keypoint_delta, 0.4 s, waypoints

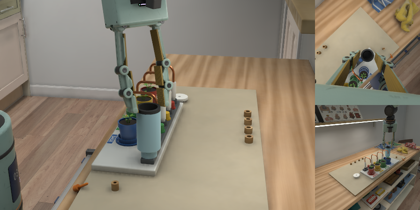R -25 371 965, 13 97 -22, -88 1 -48, 63. Base. Camera 1412, 0 37 93, 100 1 0

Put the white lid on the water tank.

R505471522504500504496501499 B500500500
